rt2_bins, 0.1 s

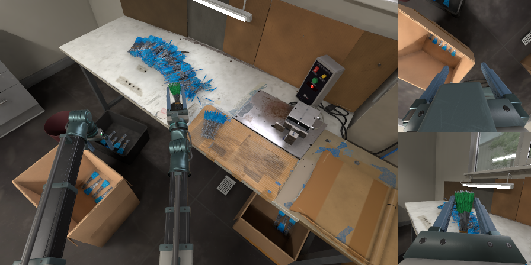R 853 -208 969, 96 2 27, 2 -100 0, 46. L 793 170 666, 0 0 -100, 0 -100 0, 80. Camera 236 -226 1571, 56 -8 -83, -10 -99 2

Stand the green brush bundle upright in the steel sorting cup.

0 128 128 120 128 128 128 139 128 128 120 128 128 128 0
